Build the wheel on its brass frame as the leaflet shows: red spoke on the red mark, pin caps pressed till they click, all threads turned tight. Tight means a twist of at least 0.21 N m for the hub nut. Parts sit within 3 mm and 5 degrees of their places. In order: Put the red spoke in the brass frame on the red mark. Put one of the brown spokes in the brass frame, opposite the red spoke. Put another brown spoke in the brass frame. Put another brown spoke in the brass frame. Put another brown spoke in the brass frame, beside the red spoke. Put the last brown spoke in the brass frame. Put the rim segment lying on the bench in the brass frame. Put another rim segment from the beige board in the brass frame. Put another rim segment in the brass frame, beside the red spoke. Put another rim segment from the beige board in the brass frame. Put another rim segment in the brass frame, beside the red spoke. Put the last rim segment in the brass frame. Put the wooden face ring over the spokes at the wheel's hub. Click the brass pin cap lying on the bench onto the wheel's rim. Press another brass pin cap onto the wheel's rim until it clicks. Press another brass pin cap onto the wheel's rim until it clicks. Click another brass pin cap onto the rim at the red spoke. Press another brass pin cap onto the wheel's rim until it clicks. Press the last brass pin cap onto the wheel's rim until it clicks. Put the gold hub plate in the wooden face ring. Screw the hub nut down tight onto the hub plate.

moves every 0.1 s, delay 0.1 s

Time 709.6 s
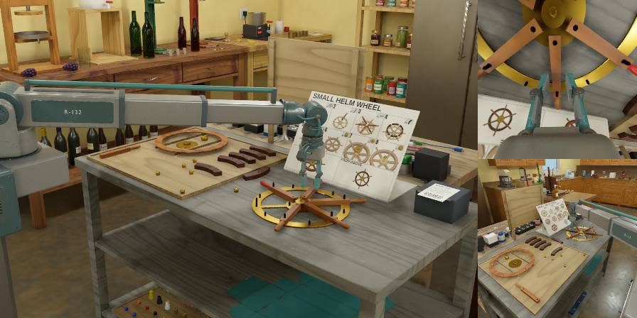C520 R556667658500600500409500541030e530607654

R448484529500476500500
R438491536500471500500
R432496538500469500500
R430499540500468500500
R429500540500467500500
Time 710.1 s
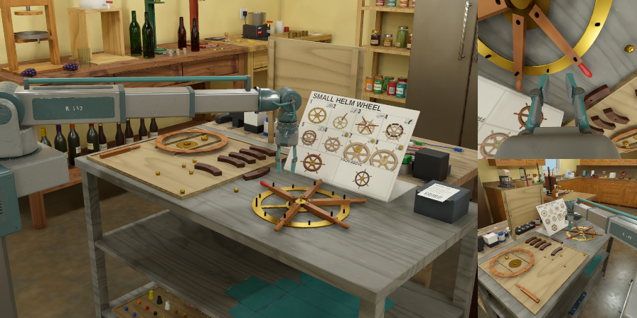C520 R532661671500600500400500504030e505603666

R429501540500467500500
R430501539500467500500
R430500539500467501500
R430500540500467501500
R429500540500468501500
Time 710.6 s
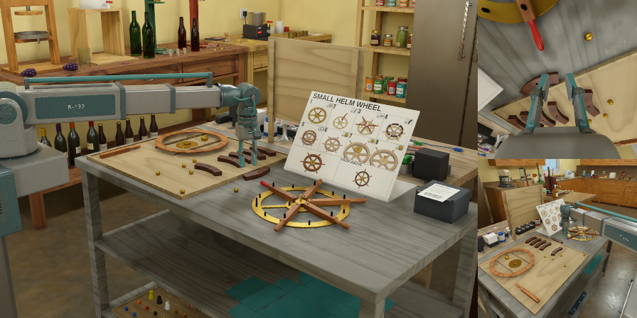C520 R504661686501600500408500460030e481603677

R429500540500468500500
R429500539501468500500
R430500540501467500500
R430500540500467501500
R430500540500467501500
